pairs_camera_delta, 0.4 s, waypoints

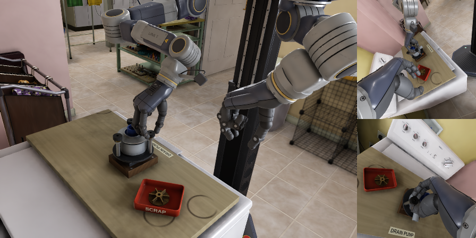R -77 34 783, -7 87 49, -79 26 -56, 21, tips 15 28 124, 24 64 125, 6 64 125, -9 42 56, -22 42 51. L 125 35 552, -8 87 49, 70 40 -59, 29, tips 15 -24 124, 24 -69 125, 6 -69 125, -10 -40 66, -21 -40 59. Base. Camera 567, 7 -87 -49

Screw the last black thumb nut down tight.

R: position x=-1 y=-3 z=+0 rotation rx=+3.4 ry=-40.4 rz=-23.0 grip=+6 thumb thumb_x=+0 thumb_y=-2 thumb_z=+0 index index_x=+0 index_y=+3 index_z=+0 middle middle_x=+0 middle_y=+3 middle_z=+0 ring ring_x=+0 ring_y=-1 ring_z=+1 little little_x=+0 little_y=+0 little_z=+2 | L: position x=+0 y=-1 z=+0 grip=-1 thumb thumb_x=+0 thumb_y=+0 thumb_z=+0 index index_x=+1 index_y=-1 index_z=+0 middle middle_x=+0 middle_y=+0 middle_z=+0 little little_x=+0 little_y=+0 little_z=+0 | base forward=+0 left=+0 turn_left=+0.0
